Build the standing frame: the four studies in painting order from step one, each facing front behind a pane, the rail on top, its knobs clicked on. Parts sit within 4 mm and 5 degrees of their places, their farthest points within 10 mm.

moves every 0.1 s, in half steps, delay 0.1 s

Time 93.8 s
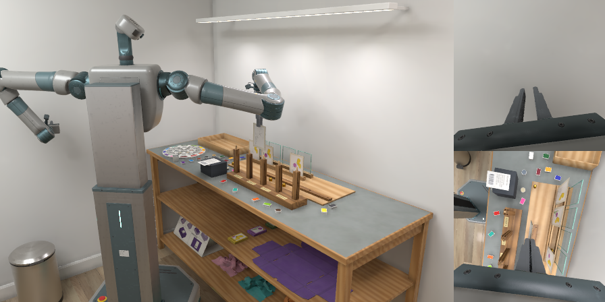C517 R535621745499600505580498560002e544580662 L231623792463496593593501537022e217551715

R391472435e494498464
R414496444500500504500e489510469
R446516462
R471526477
R488524489
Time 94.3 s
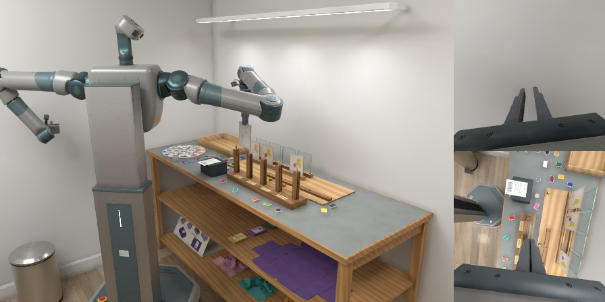C517 R517618734498600505581499559002e543581655 L230623792463496593593501537022e217551715

R496514494500500502500
hold
hold
hold
hold
R498502500
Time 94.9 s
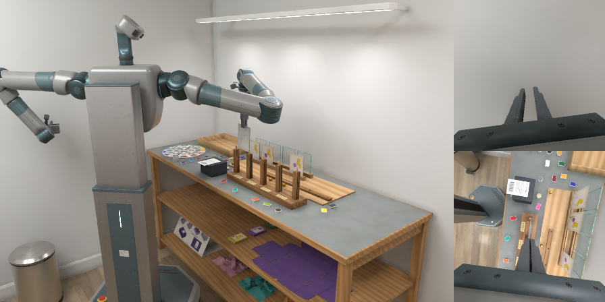C517 R517621733497600505581500559002e542582654 L231623792463496593593501537022e217551715

R496506500500498500500
R496510500
R498510498
R502510496
R504508492
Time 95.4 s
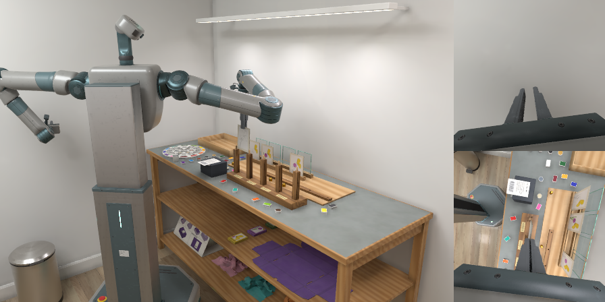C517 R516622734497600505580500560002e542582654 L231623792463496593593501537022e217551715

R504508492
R502508494
R498508498498500498500
R496508502496500496500
R496506504494500496500
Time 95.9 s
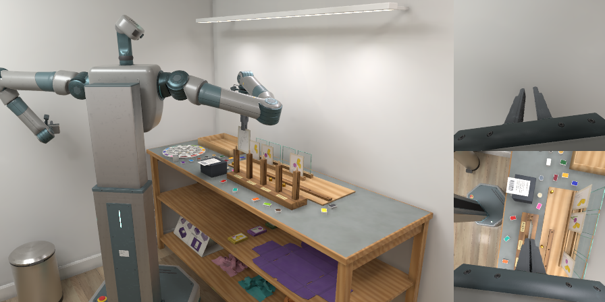C517 R516624733497600505580500560002e541584652 L231623792463496593593501537022e217551715

hold
R498502500
hold
hold
hold
R498508500498500498500
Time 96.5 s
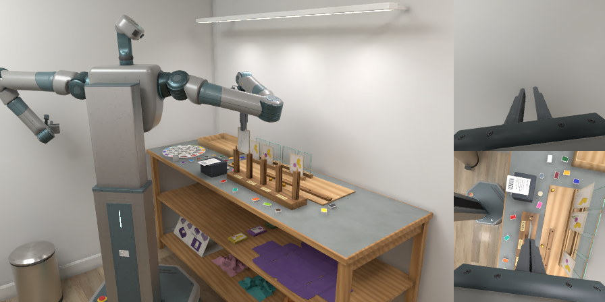C517 R516625734498600502580500560002e542581655 L231623792463496593593501537022e217551715

R496520504
R496538504496500498500
R496554504498500498500
R498572500
R500586500e495504488
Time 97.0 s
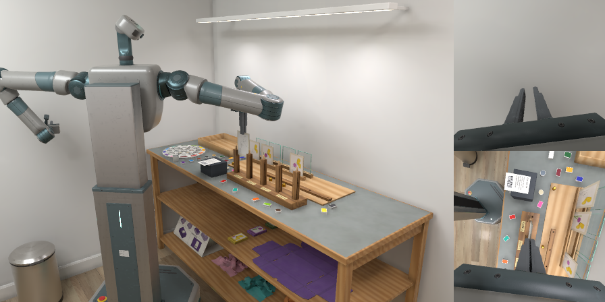C517 R515631735500600500580500560002e543580656 L231623792463496593593501537022e217551715

R500596498
R500598498
R500592498
R500582498e494518496
R500562498e494522498
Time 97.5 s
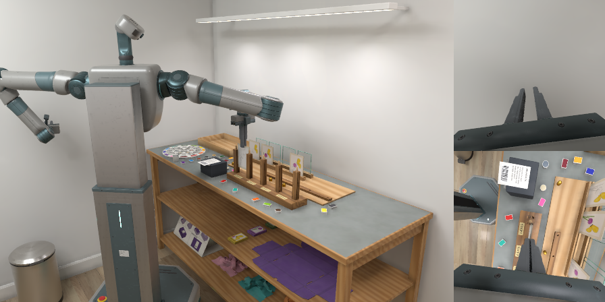C517 R515649735500600501580500560002e542581654 L231623792463496593593501537022e217551715

R500542498e492528498
R498522498
R498510498500500500524
hold
hold
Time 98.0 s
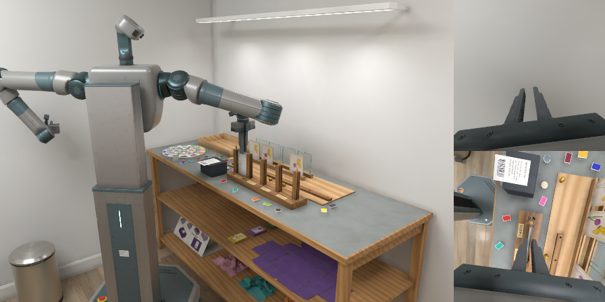C517 R515657735500600501580499560024e541585653 L231623792463496593593501537022e217551715

hold
R500496498
R502478500
R504458508
R510452540
R521458577
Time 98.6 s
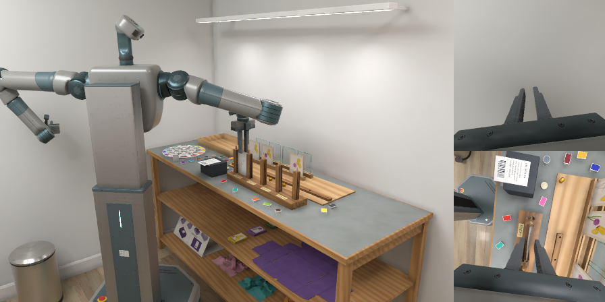C517 R515654735500600501580500560026e541585654 L231623792463496593593501537022e217551715

R525476605
R531492614
R533502614500500500500
R535506614e509326663
R535506620e490352668
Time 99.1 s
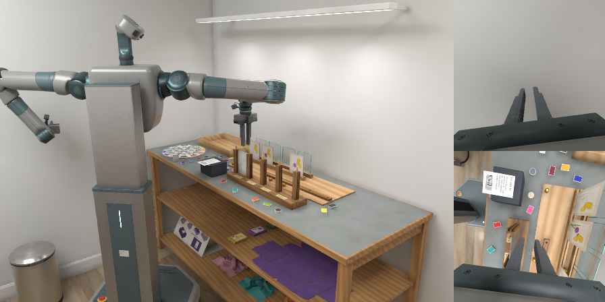C517 R520650753500600500580500560026e549562676 L231623792463496593593501537022e217551715

R534510630502498500500e476394669
R534512642e464422673
R536514648e452438674
R535514650e440450674
R535512648e435468665
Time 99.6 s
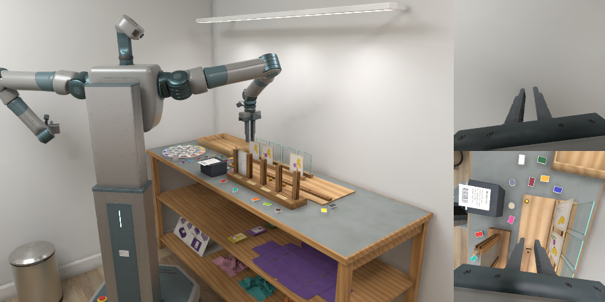C517 R527652778500600499580501560026e545539710 L231623792463496593593501537022e217551715

R534512642e431484653
R529508619e440500623
R522506591e456512588
R516504555e476516549
hold
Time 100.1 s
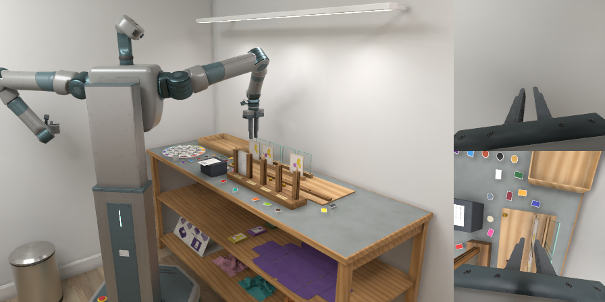C517 R533655804500600499580501561026e533535737 L230623792463496593593501537022e217551715

hold
hold
R500498498
hold
R498500498
R500510498e489500520
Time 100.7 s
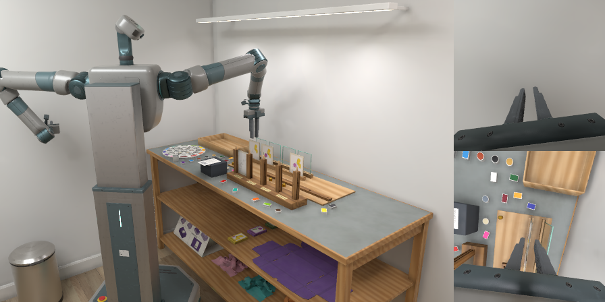C517 R534655808500600500580500561026e532536740 L230623792463496593593501537022e217551715

R500522498e479494531
R500532498e464488550
R500534500e455484558
R500532500500500500500e449484564
R504526500e447484562
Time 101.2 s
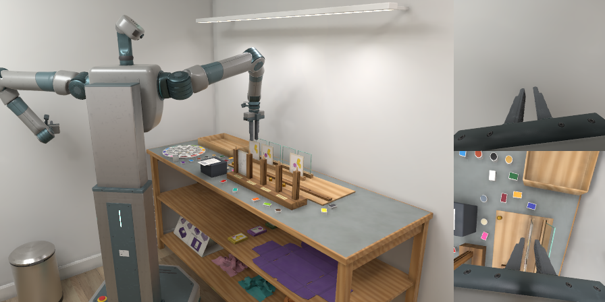C517 R534659808500600500580500561026e528534745 L231623792463496593593501537022e217551715

hold
hold
hold
hold
hold
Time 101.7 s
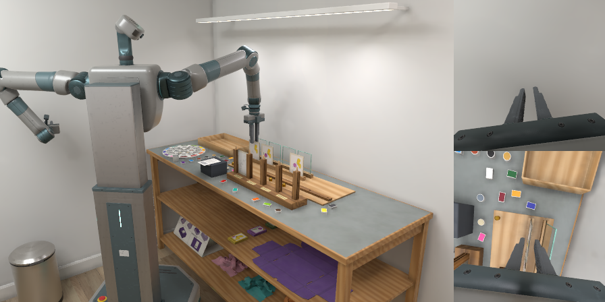C517 R534663808500600500580500560026e521532753 L230623792463496593593501537022e217551715

R500500498500500500474
hold
hold
hold
R500496498
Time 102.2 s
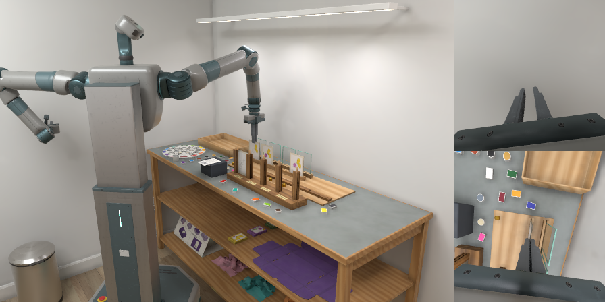C517 R534663808500600500580500560002e521532753 L230623792463496593593501537022e217551715

R500486498
R500472498
R500456496
R500442496
R500416492e510452466
R501394482e514436449
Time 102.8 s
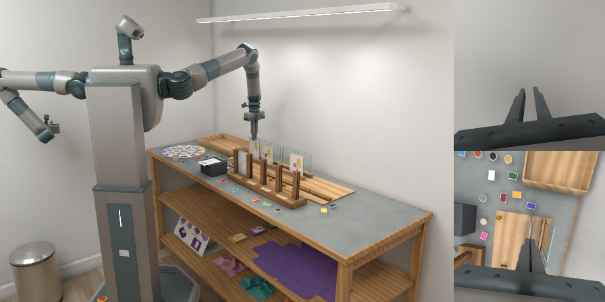C517 R534658808500600500580500560002e521528751 L231623792463496593593501537022e217551715

R504390448e521422423
R508404408
R510426374
R511442354500502502500
R511450348
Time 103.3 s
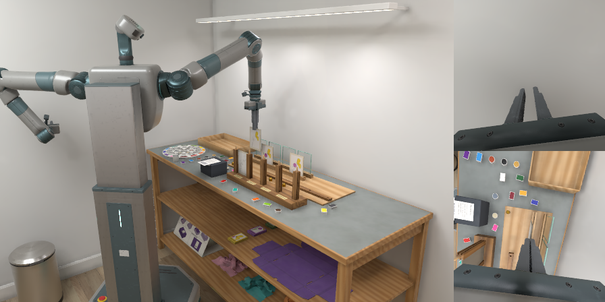C517 R535639797500600501580499560002e525513736 L230623792463496593593501537022e217551715

R513456344500502502500
R511456344500500502500
R511456344500500502500e508446362
R511456342500500502500e498448364
R511456342500502502500e488448363
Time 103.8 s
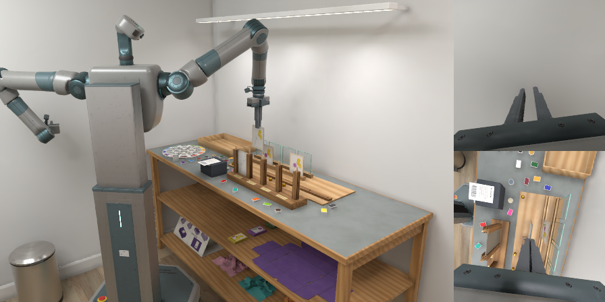C517 R538630768499600502580499560002e530501709 L231623792463496593593501537022e217551715

R511458342500502502500e480452363
R511456342500502502500e472454363
R511456344e464458362
R511456344500500502500e456460364
R497462348500500502500e448462372
